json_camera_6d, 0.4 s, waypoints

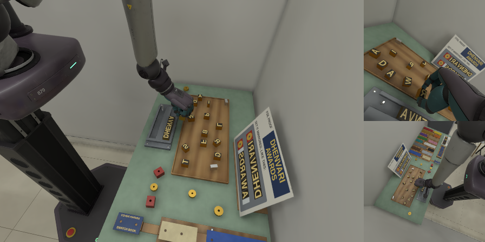R 5 -27 752, -1 68 73, 98 15 -13, 11, tips 15 28 124, 16 63 125, 6 44 66, -10 41 59, -21 41 53. Base. Camera 610, 1 -68 -73
{"arm": {"position": [0.005, -0.027, 0.752], "rotation": [0.196, -0.719, 0.667, 0.981, 0.149, -0.128], "gripper": 0.011, "thumb": [0.015, 0.028, 0.124], "index": [0.016, 0.063, 0.125], "middle": [0.006, 0.044, 0.066], "ring": [-0.010, 0.041, 0.059], "little": [-0.021, 0.041, 0.053]}, "base": [0.000, 0.000, 0.000]}

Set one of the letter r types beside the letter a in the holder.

{"arm": {"position": [-0.036, -0.057, 0.784], "rotation": [0.179, -0.719, 0.671, 0.984, 0.137, -0.116], "gripper": 0.000, "thumb": [0.016, 0.034, 0.123], "index": [0.016, 0.057, 0.124], "middle": [0.006, 0.044, 0.065], "ring": [-0.010, 0.041, 0.058], "little": [-0.021, 0.041, 0.053]}, "base": [0.000, 0.000, 0.000]}
